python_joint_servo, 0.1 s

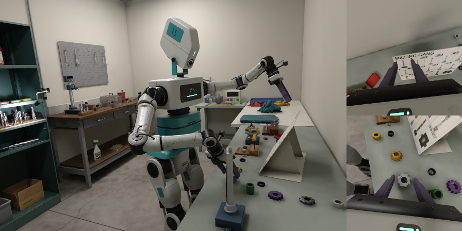R joints 38 48 -52 103 -99 66 -43, 449 -125 827, 9 57 -82, 99 -15 0, 66. L joints 92 61 -66 95 -106 94 38, 570 381 1120, 47 7 -88, 14 -99 0, 48. Torso joints 377. Base. Camera 938 -1065 1325, -65 73 -19, 75 65 -7
right.servo_j([0.661, 0.842, -0.899, 1.797, -1.724, 1.146, -0.759])
right.gripper.move(0.066)
left.servo_j([1.605, 1.059, -1.143, 1.656, -1.845, 1.647, 0.666])
left.gripper.move(0.048)
torso.move(0.377)
base.move(0.000, 0.000, 0.000)

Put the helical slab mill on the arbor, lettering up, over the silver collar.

right.servo_j([0.646, 0.835, -0.906, 1.778, -1.734, 1.127, -0.776])
